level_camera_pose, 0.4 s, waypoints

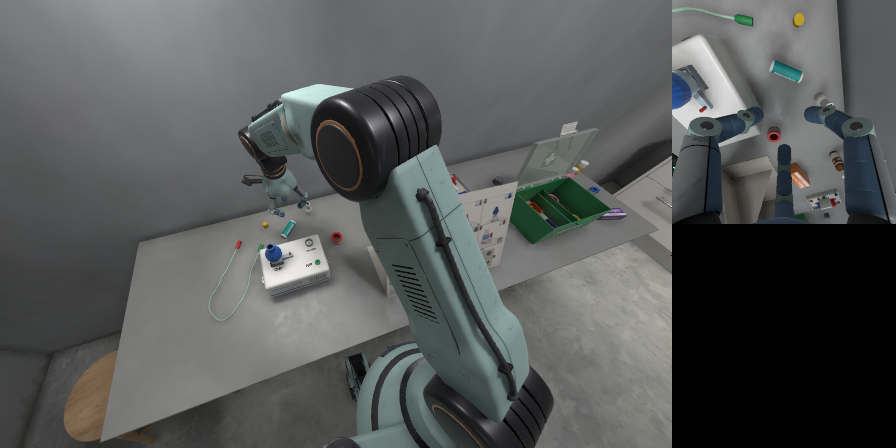R -150 551 453, 5 100 6, 51 -8 86, 54, tips 0 -35 146, 30 17 147, -30 18 146. Base. Camera 730, 0 82 57, 100 0 0
R462638363505600506551492586054t500500500i500500500m500500500 B500500500

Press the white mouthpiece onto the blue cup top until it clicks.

R468651381507599510504490599054m501500500
